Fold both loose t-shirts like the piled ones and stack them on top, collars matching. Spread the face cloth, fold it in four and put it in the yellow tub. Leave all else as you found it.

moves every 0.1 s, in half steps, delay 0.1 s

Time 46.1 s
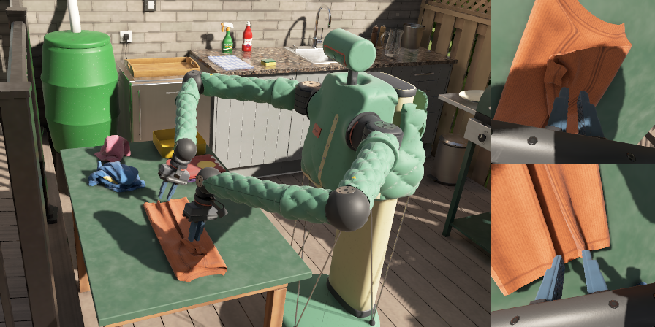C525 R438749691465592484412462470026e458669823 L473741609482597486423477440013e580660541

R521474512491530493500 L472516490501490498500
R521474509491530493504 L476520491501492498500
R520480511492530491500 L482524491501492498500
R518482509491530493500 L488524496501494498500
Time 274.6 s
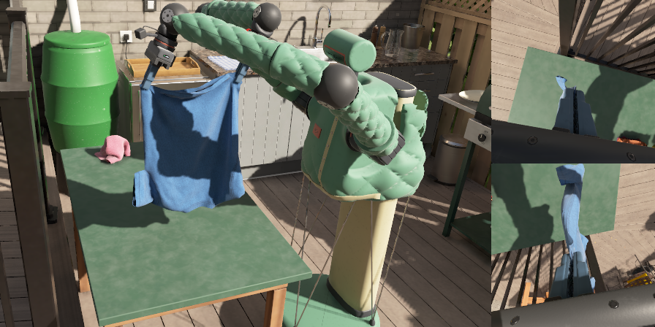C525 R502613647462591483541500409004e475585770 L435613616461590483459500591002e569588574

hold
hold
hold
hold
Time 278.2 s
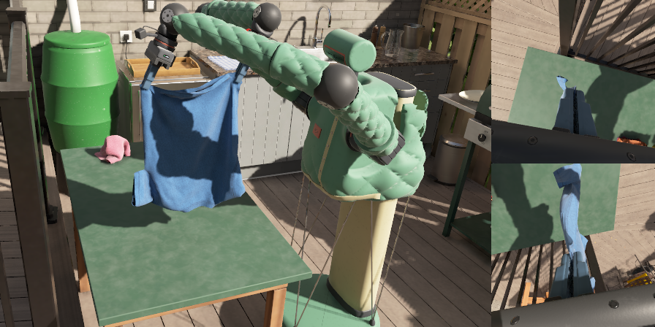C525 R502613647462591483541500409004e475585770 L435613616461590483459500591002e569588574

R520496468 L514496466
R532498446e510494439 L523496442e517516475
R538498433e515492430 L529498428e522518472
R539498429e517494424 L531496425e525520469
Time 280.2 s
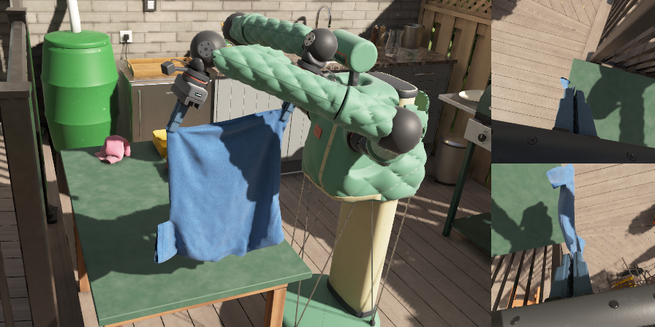C525 R536617578461591483541500409004e506582703 L464617545461591483459500591003e606605547

R511524476500500500500 L511524476
R508534486 L507534488500500497500
R507544491500500497500 L506544492
R508558493501500496500 L506556492501500498500e500528487
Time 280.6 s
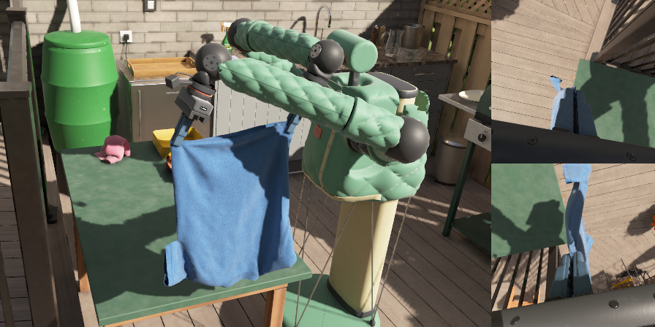C525 R538623571461591483541500409004e509585696 L467623538462591483459500591003e609609544

R507568495 L506568492502500497500e500530487
R507582495502500497500 L507580495e497536485
R504586498 L504588498501500496500e497540485
R503588500500500497500 L503586500e497542485
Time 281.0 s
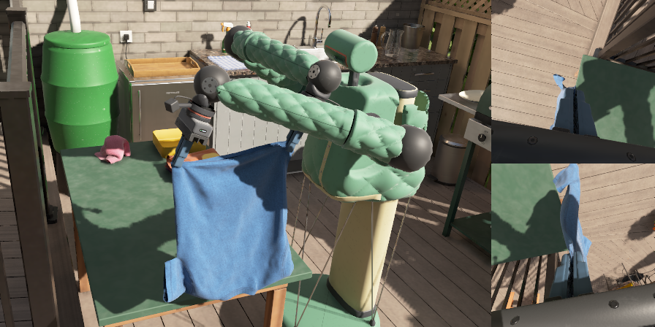C525 R539637569464592484541500409004e506591693 L468637536464592484459500591003e611614541

R503580502500500497500 L502580501501500498500e494538488
R502564504 L503562502501500498500
R502546504501500498500 L502544504
R502522504 L502520504
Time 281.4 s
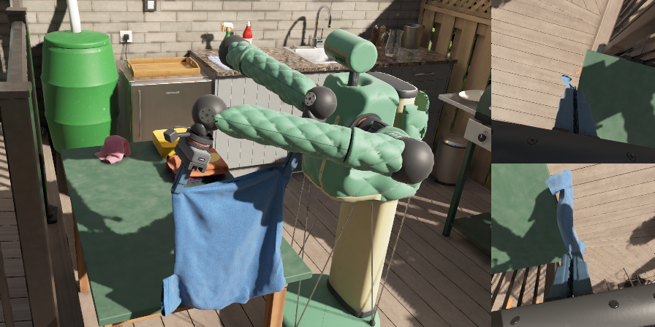C525 R539654568465592484541500409004e502598691 L468654535466593484459500591003e613620539

R503506502 L502506504
R502496504
hold
hold
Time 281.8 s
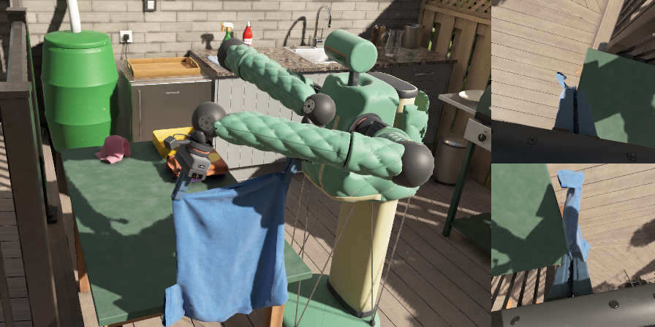C525 R540658568466593484541500409004e501600690 L468658535466593484459500591003e613622538

hold
hold
R500496503 L499496504
hold
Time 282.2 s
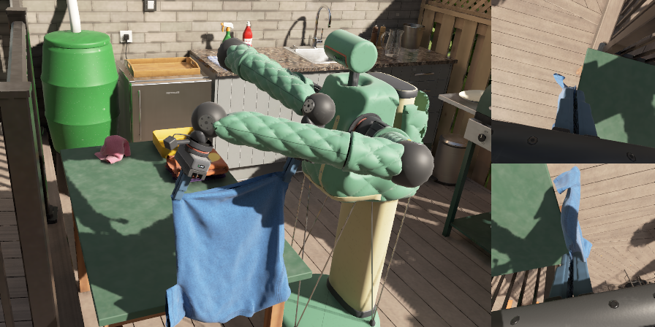C525 R540658568466593484541500409004e501600690 L468658536466593484459500591003e613622538

hold
hold
R498512516500500497500e490514500 L496512515498500499500
R492532529497500495500 L490530528497500495500
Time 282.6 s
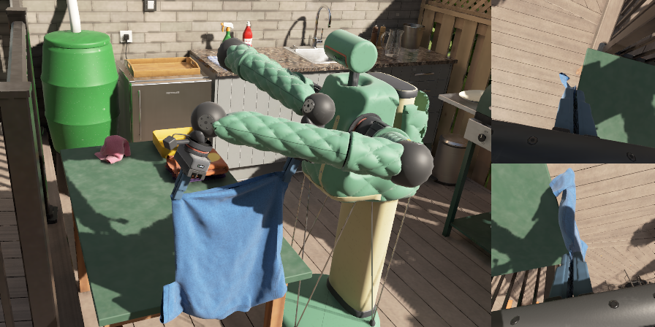C525 R539658568466593484541500409004e501600690 L468658536466593484459500591003e612622538

R484550543495500491500 L484550543495500491500
R479560552494500488500 L479558552494500488500
R478564557494500488500 L477564558494500488500e443502514
R480560558493500489500 L480562558493500489500
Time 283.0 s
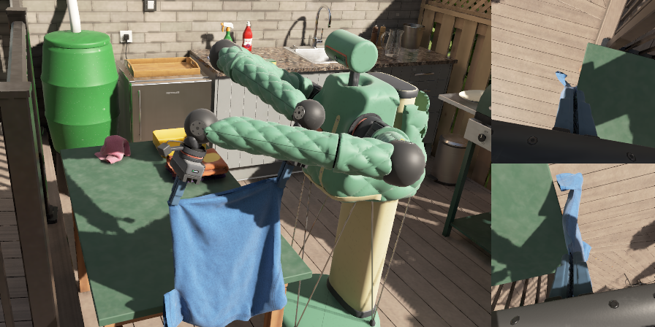C525 R536667575471594482541495409004e492604697 L465667543471594482459505591003e606622539

R483558558494500488500 L481556559493500489500
R481558559494500488500 L481556559493498489500
R478554559495500491500 L477554561495498491500
R476552563495500491500 L476554563495500491500
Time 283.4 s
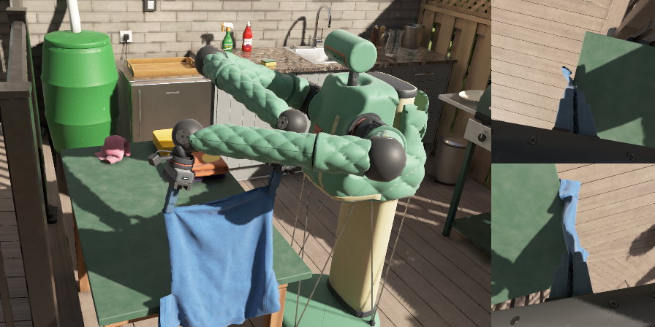C525 R532681587479595477541487409004e480612707 L460680554479595477459513590003e596621542

R475552564495498491500 L475550564495500491500e425508527
R472552567496498489500 L475550567495498491500e422508530
R474548569496498492500 L474548569496498492500e423508533
R475548567496500492500 L474548569496500492500
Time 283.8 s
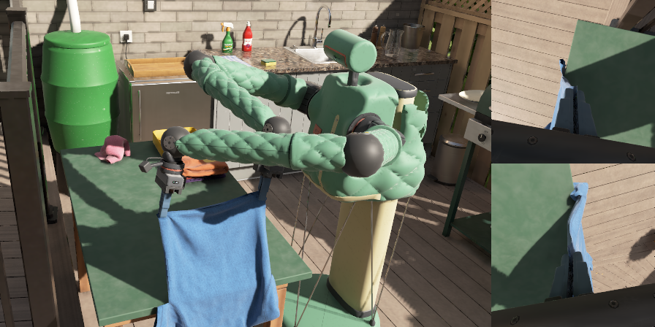C525 R526692599485595474540481410004e469621720 L454692567486595473459519589003e583622547

R475548567495500491500 L474546569496500492500
R473546570495498491500e460550576 L474546569495498491500
R471546572495498491500 L471544572495498491500
R471542572496498492500 L471542572493498492500
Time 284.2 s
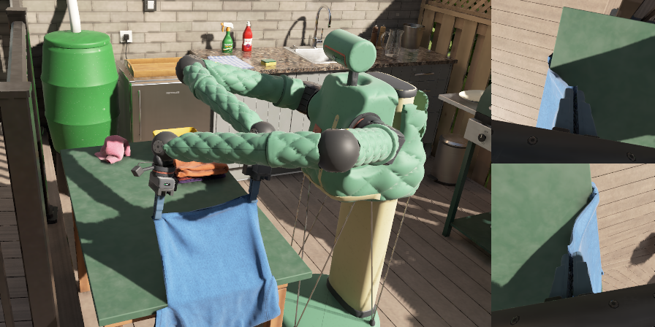C525 R520703613492595470540476411004e460629736 L448703581492595471460524589002e569623554

R471544572496500492500 L471542572495498493500
R473542573496500492500 L472542574496500492500
R473540573496498492500 L470540573496500492500e418524558
R471538572496498492500 L471536572495498493500
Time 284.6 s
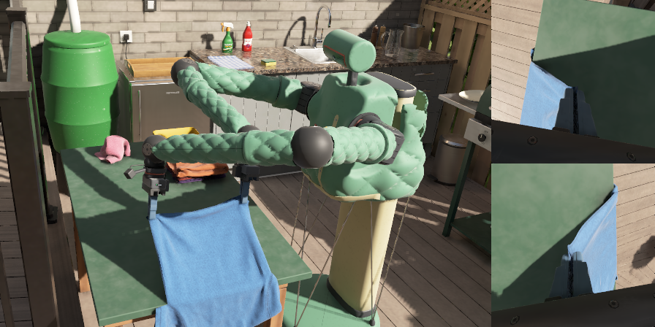C525 R513712627497595468539471412004e454638753 L442712595498595468461529587003e555626562

R470538573496498492500e485544593 L472536574497498495500
R472538574498498493500 L470534573497498495500
R470534573497498495500 L469534575497498495500
R472534574497498495500 L472534574497500495500
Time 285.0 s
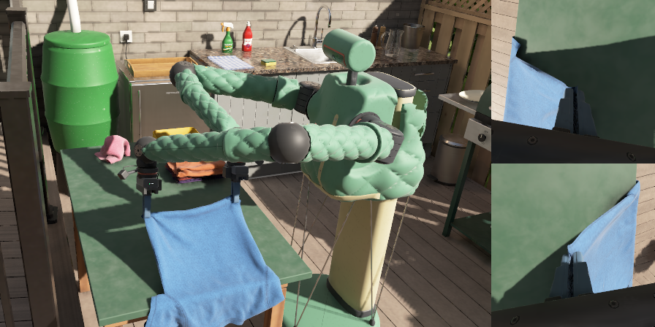C525 R507721642503594465539467414003e451645772 L435720610503594465461533586002e541629573

R470532576498500493500e503538597 L472532574498500493500
R470532576499500494500e507534595 L470532576499498494500
R469532575499498494500e510534597 L469532575498498496500
R472532574497498495500e516538596 L470532573497498495500
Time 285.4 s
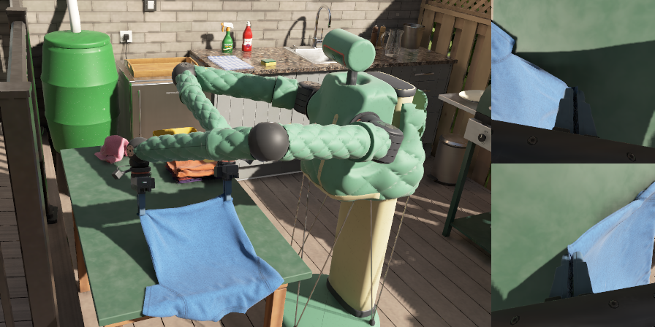C525 R500728657507593464538464415003e451652792 L428728625507593464462536585002e529634585

R470530573497498495500e519534599 L469530575497498495500
R472534574498498496500e522534591 L472532574497498495500
R471534572499498494500e524528585 L471532572498500496500
R471534572499500494500 L471532572498500496500
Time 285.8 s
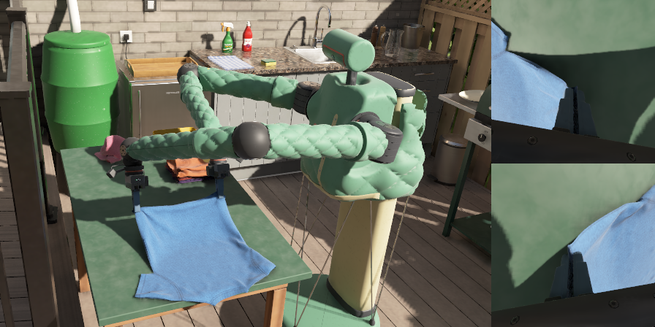C525 R493735673511592462538461416003e455658812 L421735641512592462462539584002e518641600

R471532572498500496500 L471532572
R472534574500498497500 L472534574500498497500
R471532572500498497500 L471532572
R470532570e535518569 L471532572500500497500
